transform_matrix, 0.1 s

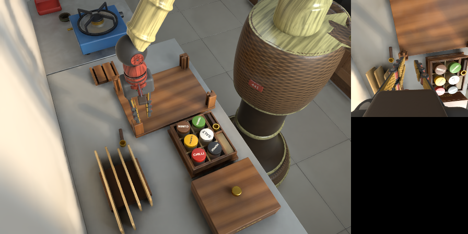R 596 -197 129, -1 0 -100, -88 47 1, 28. Base. Camera 935 281 917, -42 -40 -82, -69 72 0
matrix: -0.469 -0.883 -0.007 0.596 -0.883 0.469 0.004 -0.197 -0.001 0.008 -1.000 0.129; gripper: 0.028
base: 0.000 0.000 0.000

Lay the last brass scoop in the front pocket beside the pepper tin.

matrix: -0.486 -0.874 -0.001 0.637 -0.874 0.486 -0.001 -0.229 0.002 0.001 -1.000 0.123
